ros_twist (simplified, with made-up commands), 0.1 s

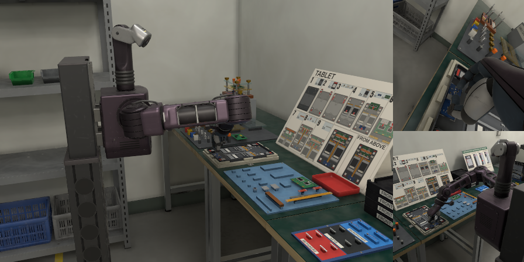R 402 118 32, -8 -1 -100, 3 100 -1, 5, tips 14 27 91, 15 52 92, 5 37 60, -9 33 53, -18 34 48. Base. Camera -13 -1329 565, 22 93 -28, 97 -23 -2

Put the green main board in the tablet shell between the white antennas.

twist: {linear: {x: 0.005, y: -0.002, z: 0.064}, angular: {x: 0.03, y: -0.15, z: -0.01}}
gripper: {position: 0.004}
thumb: {thumb_x: 0.000, thumb_y: 0.000, thumb_z: 0.000}
index: {index_x: 0.000, index_y: 0.000, index_z: 0.000}
middle: {middle_x: 0.000, middle_y: 0.000, middle_z: 0.000}
ring: {ring_x: 0.000, ring_y: -0.004, ring_z: 0.020}
little: {little_x: 0.000, little_y: 0.000, little_z: 0.000}
cmd_vel: {linear: {x: 0.000, y: 0.000}, angular: {z: 0.00}}
